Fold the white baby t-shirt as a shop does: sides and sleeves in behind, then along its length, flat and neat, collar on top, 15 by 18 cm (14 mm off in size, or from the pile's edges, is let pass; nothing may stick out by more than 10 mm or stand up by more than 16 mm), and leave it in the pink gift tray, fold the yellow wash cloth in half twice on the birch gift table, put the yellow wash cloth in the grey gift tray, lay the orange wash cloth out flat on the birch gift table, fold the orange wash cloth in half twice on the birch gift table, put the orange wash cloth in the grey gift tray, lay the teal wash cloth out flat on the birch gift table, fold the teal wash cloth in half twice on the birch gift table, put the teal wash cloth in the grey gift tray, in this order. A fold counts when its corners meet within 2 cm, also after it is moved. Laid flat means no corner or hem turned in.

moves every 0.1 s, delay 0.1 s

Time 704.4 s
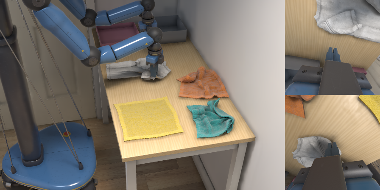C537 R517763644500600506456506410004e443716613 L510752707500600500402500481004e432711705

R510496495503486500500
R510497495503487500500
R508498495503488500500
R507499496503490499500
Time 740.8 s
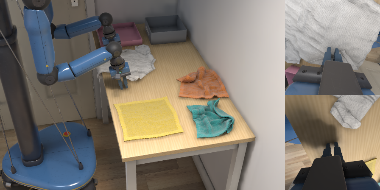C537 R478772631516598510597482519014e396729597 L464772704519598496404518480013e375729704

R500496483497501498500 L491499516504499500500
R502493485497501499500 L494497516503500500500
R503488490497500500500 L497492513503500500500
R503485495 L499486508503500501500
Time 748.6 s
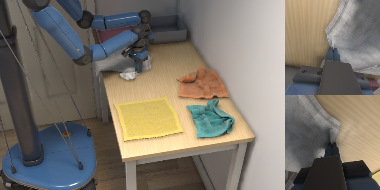C537 R496773669500600500576500435005e431719622 L505773714500600500402500481003e426715708

hold
hold
R500499499500499500500 L499498499500499500500
R500495497 L498494498500498499507
R501490496500498499500 L496489497500497498500
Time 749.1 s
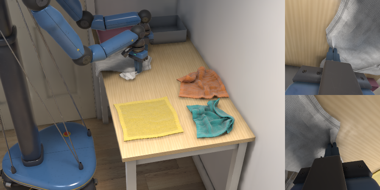C537 R496773668501600500576500435005e431719622 L505772713500600500402500480003e426715707

R500487495500496498500 L493485495500496498500
R499486494500496498500 L491484493500495498500
R498486492500496498500 L490485492501495498500
R498487491500495497500 L488488492501495497500
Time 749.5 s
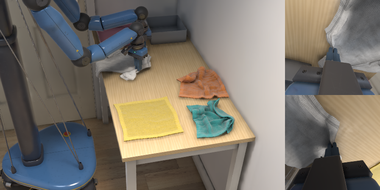C537 R496767666503600501579498439005e430720621 L502766711504600500404504474003e422718707

R497488489500494496500 L486490491500494496500
R494489488500493496500 L484491490500494497500
R491490487500493496500 L482491489500494497500
R490490487500494496500 L481491489500494497500
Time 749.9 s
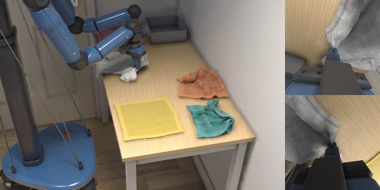C537 R494762661509600501585493447005e426723617 L496762707509600502407509465003e414721705

R490491487500494496500 L481492489500494497500
R489492488500493496500 L481494489500494496500
R488494489500493496500 L481495489500494496500
R487495491500495496500 L481495490500495496500
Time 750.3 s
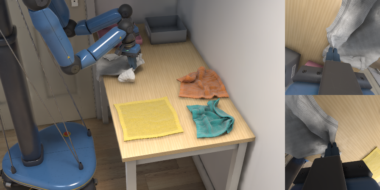C537 R489758656515599503589488456005e419725612 L487759702515599503411514457003e404725703

R487496492500496496500 L481496492500496496500
R487497493500496496500 L480497493500497496500
R487497494500497495500 L480497493500497496500
R486497494500498495500 L481497492500497495500
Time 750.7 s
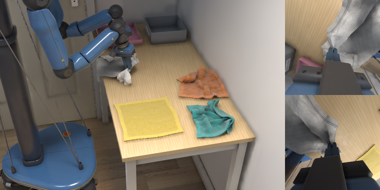C537 R484757652521598504591482461005e412728607 L479757699521598504415520452003e394728703

R485497493500498496500 L481497492500498495500
R484498493500498496500 L480498493501498495500
R484498494500498495500 L479498494501497495500
R483498495500497495500 L479498494500497496500
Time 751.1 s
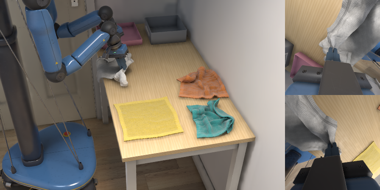C537 R477756650528596505590476464004e403729602 L470756696528596506418527449003e382729703

R483499495501497495500 L480498494500498496500
R484499495501498496500 L481499494500498495500
R485499496500498496500 L483499495500498496500
R489500497 L486500497500499497500
